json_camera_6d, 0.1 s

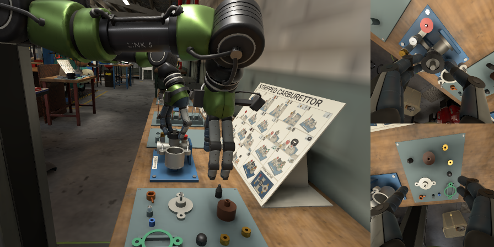R 55 67 435, -5 96 29, 7 29 -96, 99, tips 0 -59 145, 12 57 147, -12 57 147. L -36 27 693, -8 95 29, 71 26 -66, 41, tips 0 32 146, 12 -27 147, -12 -26 147. Base. Camera 331, 6 -96 -28
{"right": {"position": [0.055, 0.067, 0.435], "rotation": [0.996, 0.031, 0.081, 0.069, 0.288, -0.955], "gripper": 0.099, "thumb": [0.000, -0.059, 0.145], "index": [0.012, 0.057, 0.147], "middle": [-0.012, 0.057, 0.147]}, "left": {"position": [-0.036, 0.027, 0.693], "rotation": [0.702, -0.158, 0.695, 0.709, 0.258, -0.657], "gripper": 0.041, "thumb": [0.000, 0.032, 0.146], "index": [0.012, -0.027, 0.147], "middle": [-0.012, -0.026, 0.147]}, "base": [0.000, 0.000, 0.000]}

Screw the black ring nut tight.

{"right": {"position": [0.056, 0.066, 0.436], "rotation": [0.996, 0.032, 0.081, 0.069, 0.287, -0.955], "gripper": 0.099, "thumb": [0.000, -0.059, 0.145], "index": [0.012, 0.058, 0.146], "middle": [-0.012, 0.058, 0.146]}, "left": {"position": [-0.034, 0.028, 0.693], "rotation": [0.590, -0.197, 0.783, 0.805, 0.216, -0.552], "gripper": 0.038, "thumb": [0.000, 0.030, 0.145], "index": [0.012, -0.025, 0.146], "middle": [-0.012, -0.022, 0.147]}, "base": [0.000, 0.000, 0.000]}
